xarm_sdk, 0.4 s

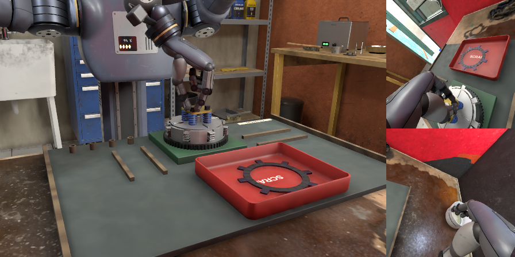R 460 -346 297, 0 0 -100, 92 -39 0, 96, tips 15 -12 123, 21 106 124, 4 106 125, -13 107 122, -28 104 102. L 468 27 107, 0 0 -100, -53 -85 0, 0, tips 15 -35 124, 16 -55 125, 6 -44 68, -10 -40 60, -21 -40 55. Camera 1061 -232 268, -87 38 -31, 40 92 2
right.set_servo_cartesian([460.5, -345.9, 296.6, 180.0, -0.1, 67.3])
right.set_gripper_position(850)
right.move_thumb(15.0, -12.0, 123.1)
right.move_index(21.1, 105.6, 124.2)
right.move_middle(4.0, 106.3, 125.3)
right.move_ring(-12.5, 106.7, 121.6)
right.move_little(-28.1, 104.4, 102.2)
left.set_servo_cartesian([467.9, 27.1, 107.1, 180.0, 0.1, -31.8])
left.set_gripper_position(0)
left.move_thumb(15.5, -35.4, 123.7)
left.move_index(16.1, -55.1, 125.2)
left.move_middle(6.2, -43.9, 68.3)
left.move_ring(-9.8, -40.5, 60.4)
left.move_little(-20.9, -39.5, 55.0)

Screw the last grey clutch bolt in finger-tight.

right.set_servo_cartesian([461.0, -345.6, 296.9, 179.9, -0.1, 67.4])
left.set_servo_cartesian([468.8, 26.4, 106.6, 180.0, 0.2, -78.0])
left.set_gripper_position(5)
left.move_thumb(16.0, -47.8, 119.4)
left.move_index(18.3, -41.0, 119.7)
left.move_middle(6.2, -44.0, 64.2)
left.move_ring(-9.8, -41.5, 56.8)
left.move_little(-21.0, -40.4, 52.7)
